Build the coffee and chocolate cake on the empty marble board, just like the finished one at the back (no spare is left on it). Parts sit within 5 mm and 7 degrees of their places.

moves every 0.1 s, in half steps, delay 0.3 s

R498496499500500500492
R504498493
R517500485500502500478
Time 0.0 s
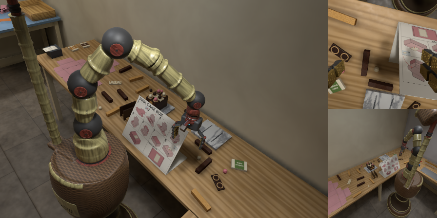C540 R546731458500600500416500554132e464597452

R530508477500506500500
R540520471500508500464
R545530472500508500500
R546536478500508500462
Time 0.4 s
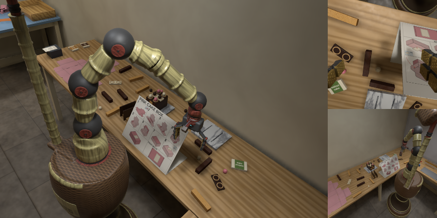C540 R549731457500600500416500555130e466598451

R543544485499508497500
R540552493499508497465
R538558501499508497500
R537560510498508499469
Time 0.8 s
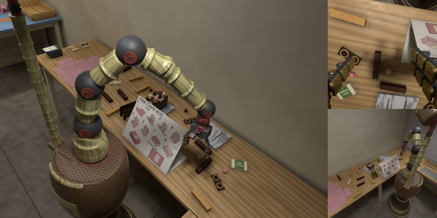C540 R559738451499600500420499560098e476602450

R534562518500508500500
R531564525501508498479
R530570534499508497500
R526578544499508497500
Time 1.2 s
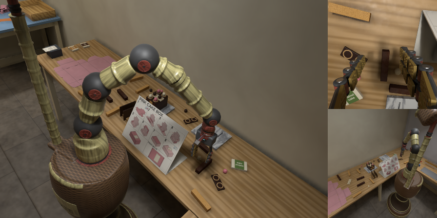C540 R567751452499600500423500564061e488610450

R522582550501508498500
R517580550501508498500
R513568542501506498500
R506550530
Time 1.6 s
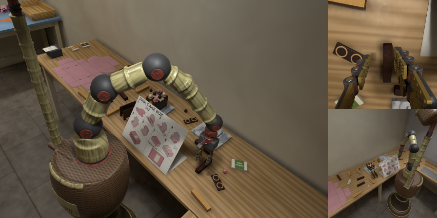C540 R574766460499600500427500569045e500620454

R502528518501502498500
hold
hold
hold
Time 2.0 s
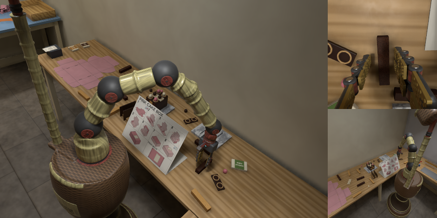C540 R577780467499600500430500571045e508631459

hold
hold
hold
R496494499
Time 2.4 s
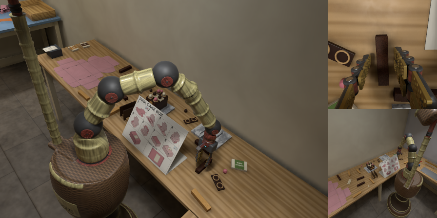C540 R577781468500600500430500571045e509632459

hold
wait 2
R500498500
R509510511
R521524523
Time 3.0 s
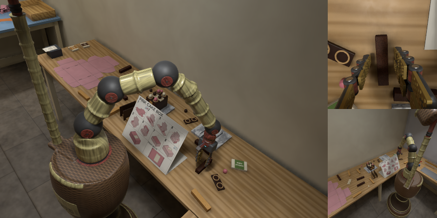C540 R577780468500600500430500571045e509631459

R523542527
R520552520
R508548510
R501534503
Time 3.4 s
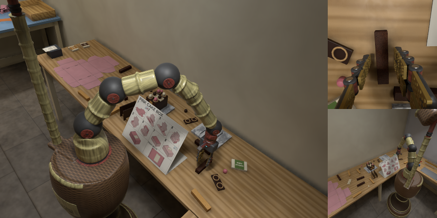C540 R580784471500600500430500571045e511634461

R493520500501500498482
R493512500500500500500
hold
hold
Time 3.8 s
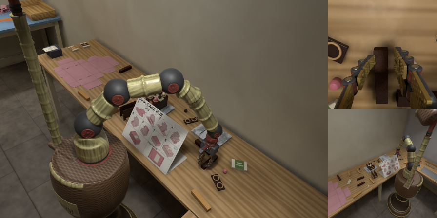C540 R583792473500600500430500571044e516642463

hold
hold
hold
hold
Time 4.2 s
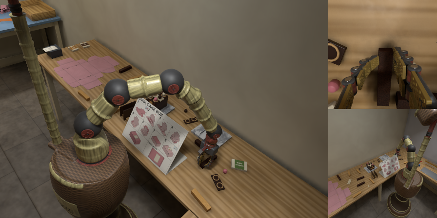C540 R582793473500600500430500572041e516643463

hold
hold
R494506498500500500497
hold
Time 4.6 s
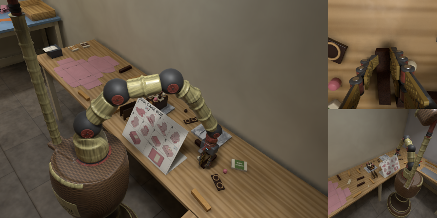C540 R582792473501600500430501571028e516642463

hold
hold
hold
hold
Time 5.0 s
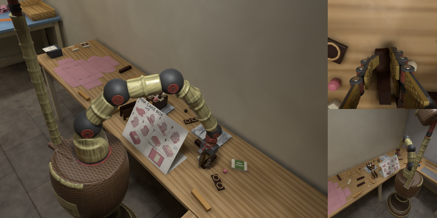C540 R582793473501600500430501571028e516642463

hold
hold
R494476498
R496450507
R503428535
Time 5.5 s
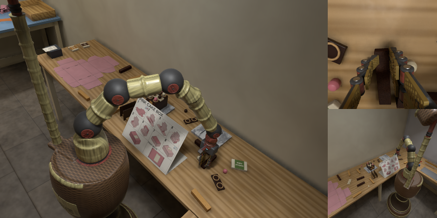C540 R582793473501600500430501571027e516642463

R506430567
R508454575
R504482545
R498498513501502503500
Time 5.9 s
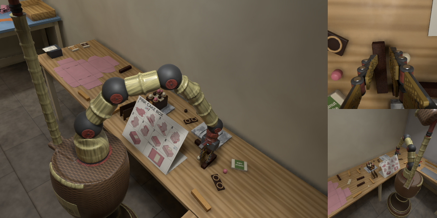C540 R583783478501600500430501572026e513637464

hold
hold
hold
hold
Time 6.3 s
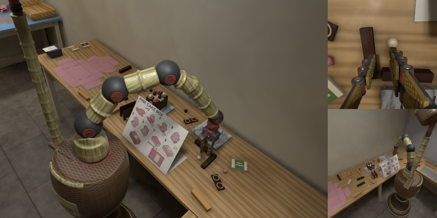C540 R584780486500600499431500572027e512636469

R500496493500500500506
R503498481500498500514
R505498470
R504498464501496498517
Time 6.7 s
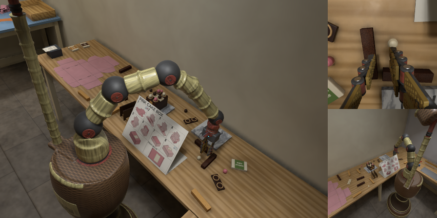C540 R584780486500600500431500572027e511636469

R505498467
R504498472500496500500
R502498482
hold
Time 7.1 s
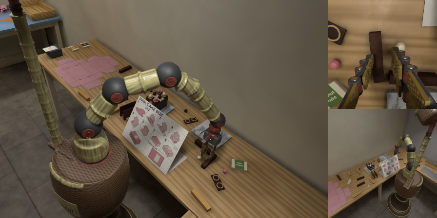C540 R585780480500600500429500571038e512636466

hold
hold
hold
R508512513
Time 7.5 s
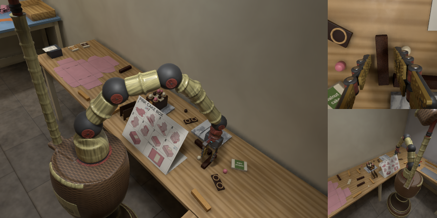C540 R586781477499600500428499570044e513637464

R521528523
R525548528
R523554523
R511548512
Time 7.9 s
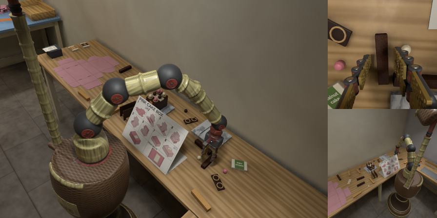C540 R587782478500600500428500570044e514638464

R502532504
R496514499
hold
hold
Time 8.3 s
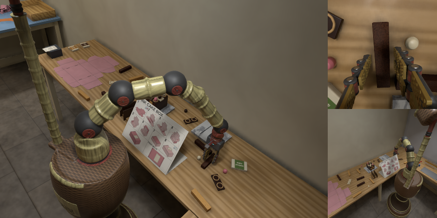C540 R592793482499600500428499570044e519648468

R500496500499498497484
hold
R498496499500500500500
hold
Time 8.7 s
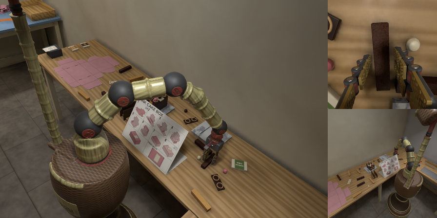C540 R591794482500600500428500570044e520649468

hold
R496496499
hold
hold
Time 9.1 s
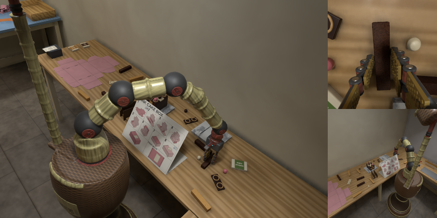C540 R592794482500600500428500569032e520649468

hold
R497474501
R498450506
R501430527
R498432551500502500500
R499452578
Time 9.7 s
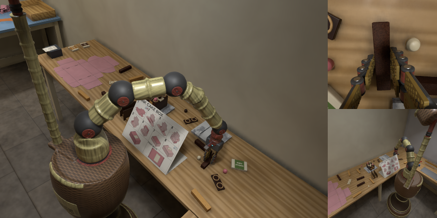C540 R591794482500600500428500569028e519648468

R501476597500504500500
R500494605
R502494606
R501494604501502498500
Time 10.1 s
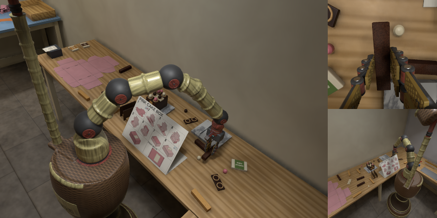C540 R591782489500600500429500570028e515642472

R500494603501504498500
R500496603
R501496604502504501500
R501496601
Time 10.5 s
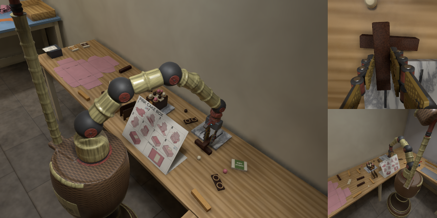C540 R592781513500600499430500571028e515646484

R501494594501502498500
R498496573501502498500
R498494551
R498496525
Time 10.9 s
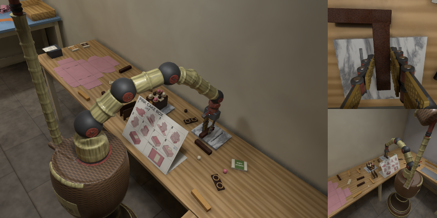C540 R593781534499600499432500573028e515653494

hold
hold
hold
hold
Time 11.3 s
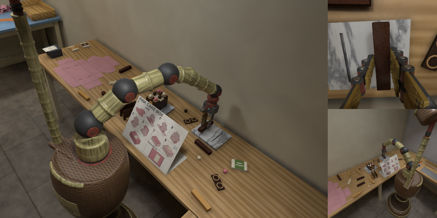C540 R593781546500600500433500574028e514657500

R508506510
R516518520
R516532520
R510534514
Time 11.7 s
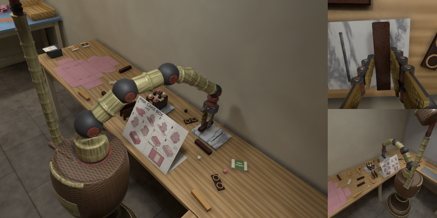C540 R593781546500600500433500574028e514657500

R504526505
R498516499501500498504
R497506498
hold
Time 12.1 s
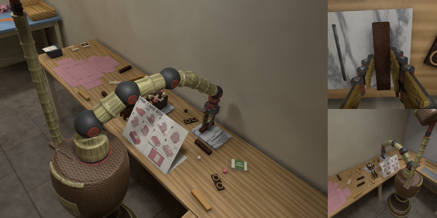C540 R597787550500600500433500574028e517666503

hold
hold
hold
hold
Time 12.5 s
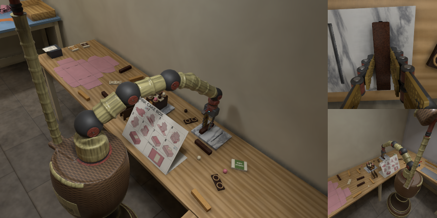C540 R597790550500600500433500574029e517668503

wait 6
R494470498
R486444503
R464428519
R434436535
R412446550
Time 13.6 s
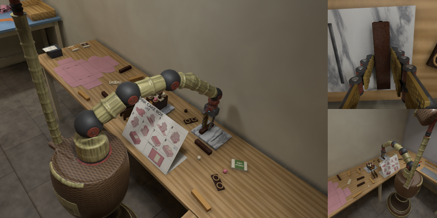C540 R597790550500600500433500574032e517667503

R404454554500500500503
R400462554
R399462548
R398462546
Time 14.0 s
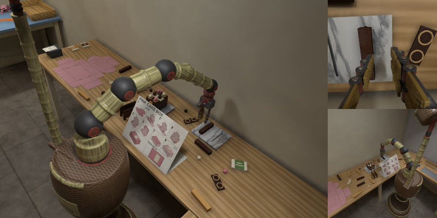C540 R586776556501600500433500574032e509653505

R397460544499498502504
R395460543
R394460541
R394462538
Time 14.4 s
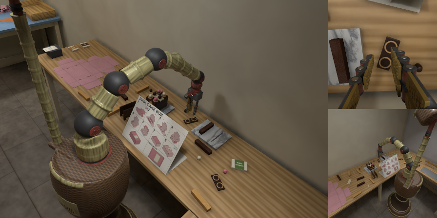C540 R566769567501600500433500574034e498642509

R393462535
R393462532
R390464528501500503503
R390472526
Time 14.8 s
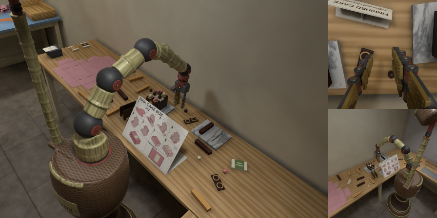C540 R545762575501600500432501573036e485632512

R388480525499500502504
R386490521
R385494518500498500505
R386498513
